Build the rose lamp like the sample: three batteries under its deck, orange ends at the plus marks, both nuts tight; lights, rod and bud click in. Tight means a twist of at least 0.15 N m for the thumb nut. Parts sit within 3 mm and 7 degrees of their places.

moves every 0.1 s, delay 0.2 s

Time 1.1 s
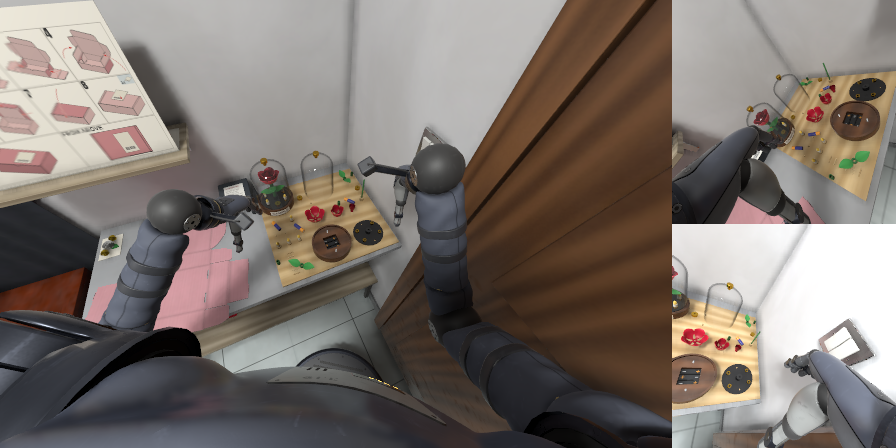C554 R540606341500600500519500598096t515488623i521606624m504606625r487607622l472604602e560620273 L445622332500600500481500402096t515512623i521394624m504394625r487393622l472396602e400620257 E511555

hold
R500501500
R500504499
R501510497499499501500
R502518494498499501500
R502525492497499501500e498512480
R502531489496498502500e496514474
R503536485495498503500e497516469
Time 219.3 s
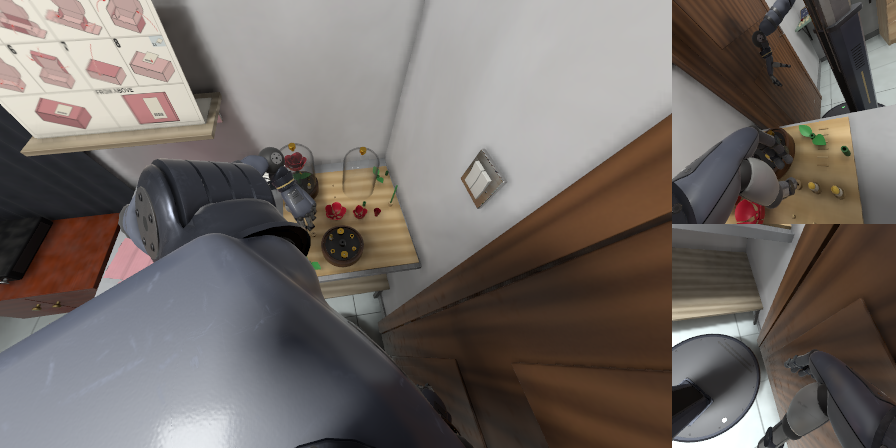C560 R547684218467590473560542568096t515488623i521606624m504606625r487607622l472604602e503612153 L473663342507600493432510573019t515470624i524436625m506436625r490459566l479461560e409599307 E551560

L500503500
hold
hold
hold
hold
hold
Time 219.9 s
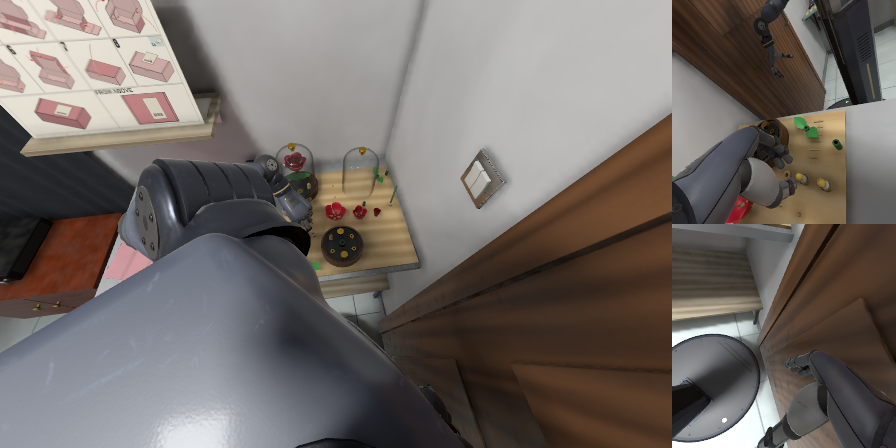C560 R547684218467590473560542568096t515488623i521606624m504606625r487607622l472604602e502612153 L471668342506600494428509569019t515470624i524436625m506436625r490459566l479461560e409601305 E551560

L500505499
L500511499500499500500
L500514500
L501515501
L501513500
L500510499
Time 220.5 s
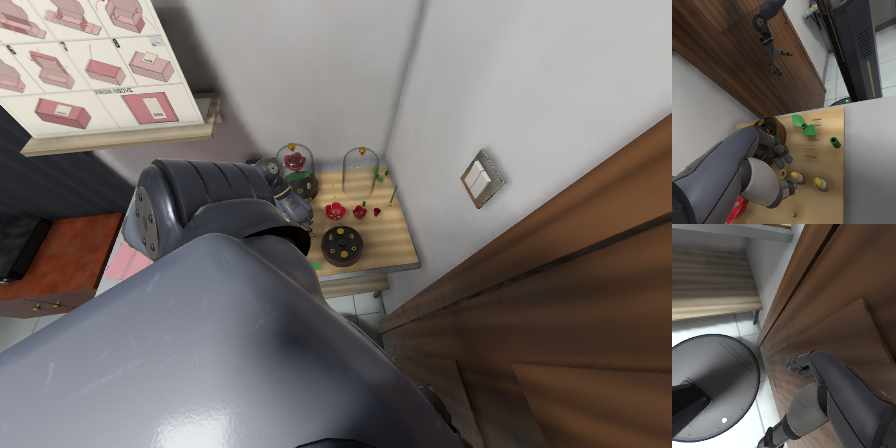C560 R547684218467590473560542568096t515488623i521606624m504606625r487607622l472604602e502612153 L471672342506600494427509568019t515470624i524436625m506436625r490459566l479461560e410602304 E551560

L500507500
L500504500
L500502500
hold
hold
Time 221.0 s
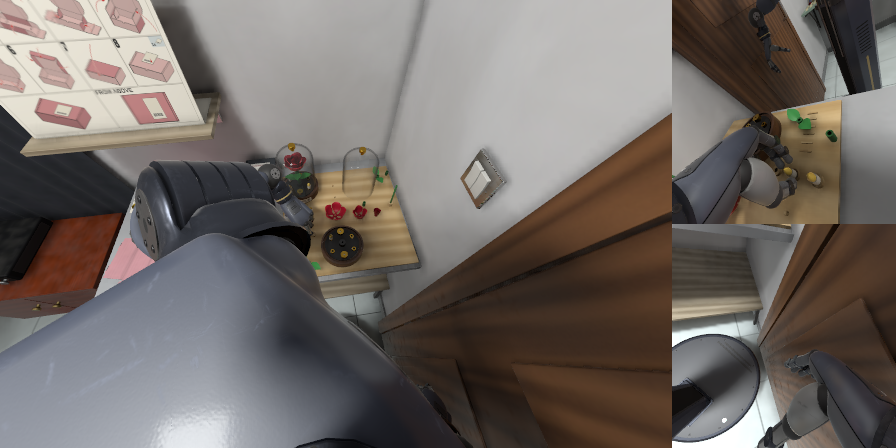C560 R547684218467590473560542568096t515488623i521606624m504606625r487607622l472604602e502612153 L471677342506600494427509568019t515470624i524436625m506436625r490459566l479461560e412604304 E551560

Lt500496500i500503500m500504500
Li500504500m500505500
Lt500496500i500504500m500505500
Lt500496500i500504500m500505500
Lt500496500i500504500m500505500
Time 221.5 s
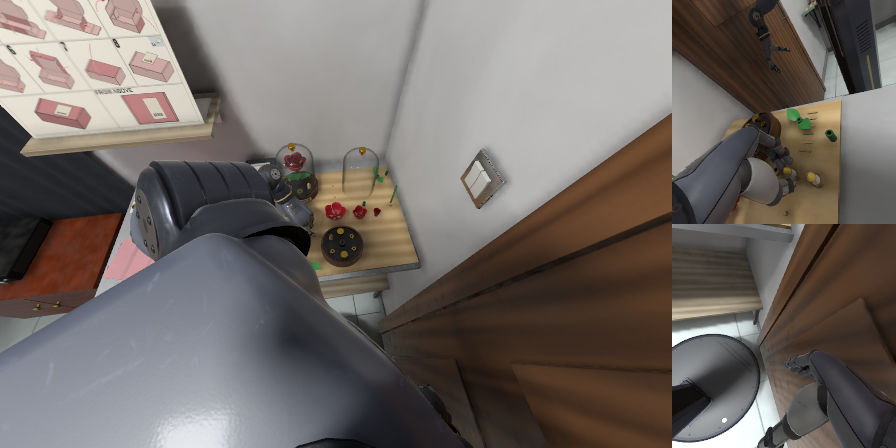C560 R547684218467590473560542568096t515488623i521606624m504606625r487607622l472604602e502612153 L471677342506600494427509568013t515467624i524439625m506440625r490459566l479461560e412604304 E551560

Lt500496500i500505500m500505500
Lt500498500i500505500m500505500
Lt500501500i500505500m500500499
Lt500497499i500501499m500501499
Lt500491497i499501498m500503498r500500498l500500499
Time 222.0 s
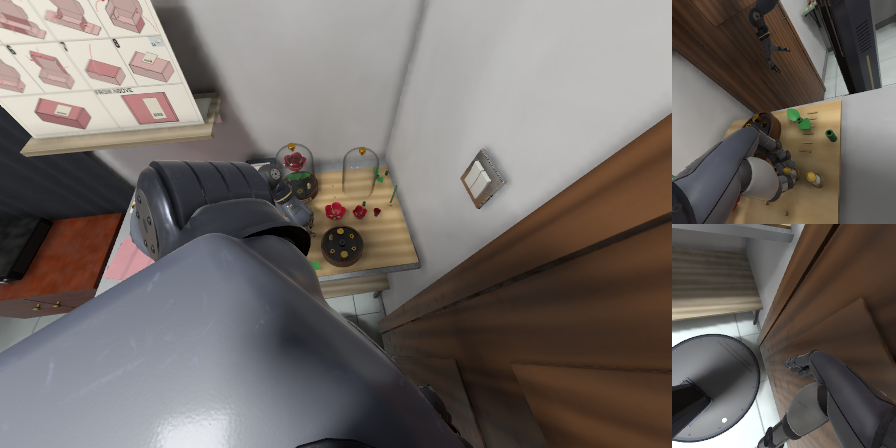C560 R547684218467590473560542568096t515488623i521606624m504606625r487607622l472604602e502612153 L471677342506600494427509568004t515464625i524445626m506445626r490459566l479461560e412604304 E551560

Lt501490497i499501499r500500497l501500497
Lt501492498
Lr500500497l501499497
Li499504498m500504498r500500497l500500497
hold
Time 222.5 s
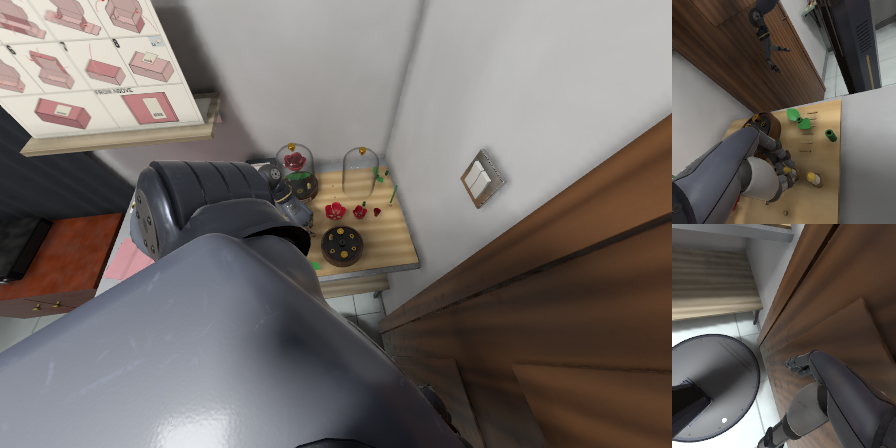C560 R547684218467590473560542568096t515488623i521606624m504606625r487607622l472604602e502612153 L471677342506600494427508568003t515463624i524444625m506445625r490460564l479461557e412604304 E551560

L500499500i499503499r500500497l500499498
L501492499499499500500
L503485497499497500500r500499498l500499499
L514481490500489500500r500499498l500499499
L528481481500481500500l500499499
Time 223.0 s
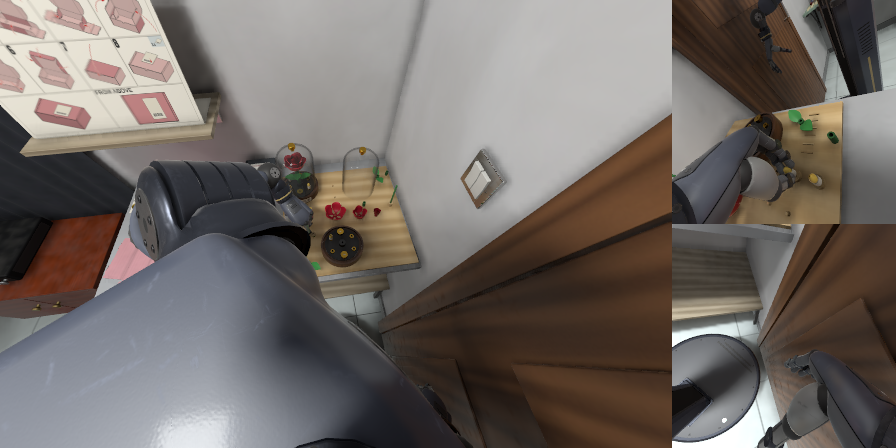C560 R547684218467590473560542568096t515488623i521606624m504606625r487607622l472604602e502612152 L472675342506600494427509567003t515463624i523445625m506445625r490459559l479460554e411604304 E551560

L539481473500475500500t500492498m499505498r499499498l500499499
L544483470501472500500i500504499l500499499
L543487471500474500500t501492497
L537492475500478499500t501491497m500505498r500499499l500500499
L525501483500484499500i499504498
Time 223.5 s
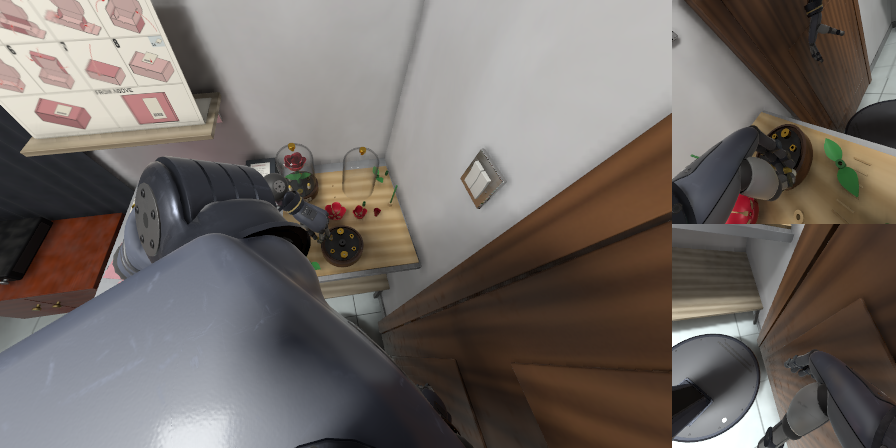C560 R547684218467590473560542568096t515488623i521606624m504606625r487607622l472604602e502612153 L489665330508600497406508533002t515462625i524445625m506446625r490458557l478458552e409606290 E551560

L513507491500490500500r500499499
L505506497
hold
hold
hold
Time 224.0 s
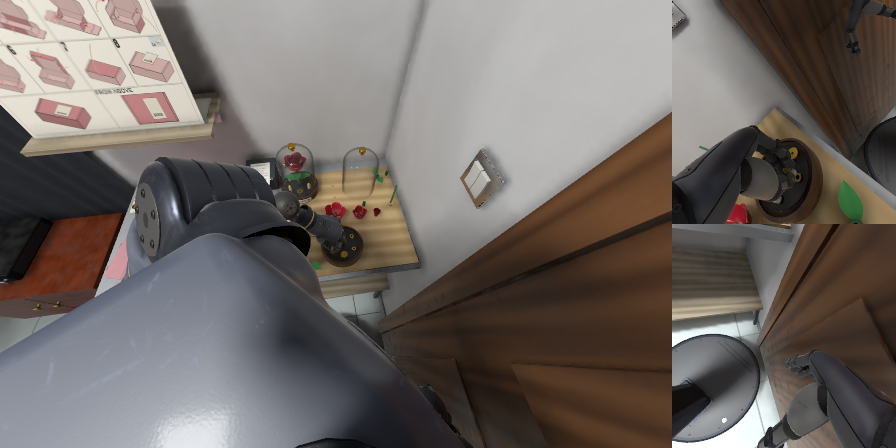C560 R547684218467590473560542568096t515488623i521606624m504606625r487607622l472604602e502612153 L499666323508600499401508513002t516462624i524445625m506446625r490457556l478458551e413611278 E551560

hold
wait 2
L500502500502500503500
L500504500503500506500
L502504499503500508500
L503504499502500508500
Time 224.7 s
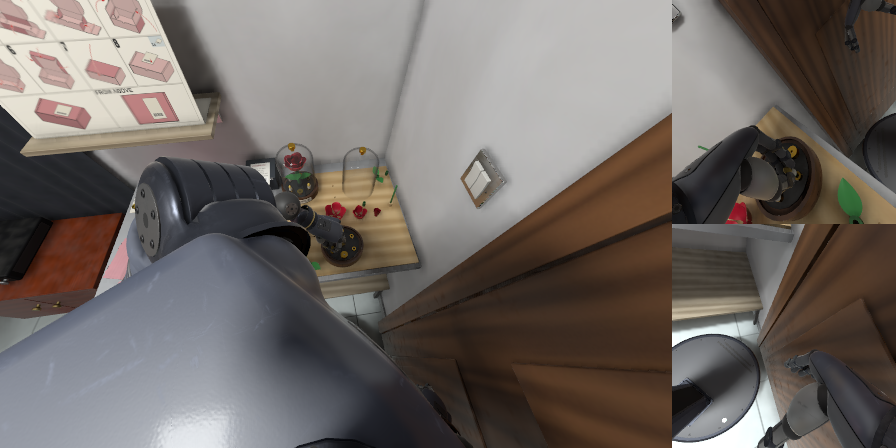C560 R547684218467590473560542568096t515488623i521606624m504606625r487607622l472604602e502612153 L499667323505600501401505513002t516462624i524445625m506446625r490457556l478458551e413611278 E551560

L502504500501499505500
L501503500500500502500
hold
L501501500
L501502500500500499500
